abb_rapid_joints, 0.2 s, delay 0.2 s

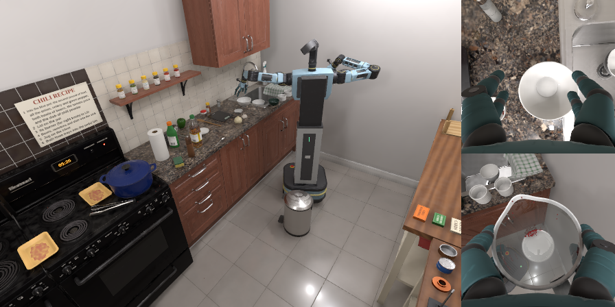R joints 88 80 -69 138 -90 64 -69, 428 -167 1167, 50 43 -75, 64 -77 -1, 112, tips 19 -67 128, 19 67 129, -19 60 133, -19 -62 132. L joints 56 120 -70 104 -96 63 -42, 302 665 1053, 17 34 -92, 83 -55 -5, 100, tips 19 58 131, 19 -58 131, -19 -58 131, -19 58 131. Torso joints 764. Base. Camera -2146 229 1984, 81 20 -56, 18 -98 -10
T_ROB_R: MoveAbsJ [87.7,80.5,-68.8,138.3,-89.8,63.7,-68.7], vmax, fine, tool0;
T_ROB_R: g_MoveTo 111.7;
T_ROB_R: Set_thumb [18.8,-66.8,128.2];
T_ROB_R: Set_index [18.6,66.6,129.0];
T_ROB_R: Set_middle [-18.6,59.9,132.5];
T_ROB_R: Set_ring [-18.6,-62.1,131.8];
T_ROB_L: MoveAbsJ [56.0,119.5,-70.1,103.8,-95.6,62.6,-42.0], vmax, fine, tool0;
T_ROB_L: g_MoveTo 99.8;
T_ROB_L: Set_thumb [18.9,58.1,131.0];
T_ROB_L: Set_index [18.6,-57.9,131.1];
T_ROB_L: Set_middle [-18.6,-57.6,131.0];
T_ROB_L: Set_ring [-18.6,57.7,131.1];
Set_torso [763.6];
Set_base [0.0,0.0,0.0];

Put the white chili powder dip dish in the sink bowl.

T_ROB_R: MoveAbsJ [87.8,80.3,-68.7,138.2,-89.6,63.9,-68.7], vmax, fine, tool0;
T_ROB_R: g_MoveTo 102.3;
T_ROB_R: Set_thumb [17.6,-47.8,133.2];
T_ROB_R: Set_index [19.6,36.6,134.0];
T_ROB_R: Set_middle [-16.6,0.9,128.5];
T_ROB_R: Set_ring [-16.6,-1.2,128.8];
T_ROB_L: MoveAbsJ [55.8,132.4,-81.5,106.6,-89.4,65.2,-4.0], vmax, fine, tool0;
T_ROB_L: g_MoveTo 100.4;
T_ROB_L: Set_thumb [18.8,58.4,131.0];
T_ROB_L: Set_index [18.6,-58.5,130.5];
T_ROB_L: Set_middle [-18.6,-58.5,130.5];
T_ROB_L: Set_ring [-18.6,57.7,130.6];
Set_torso [762.6];
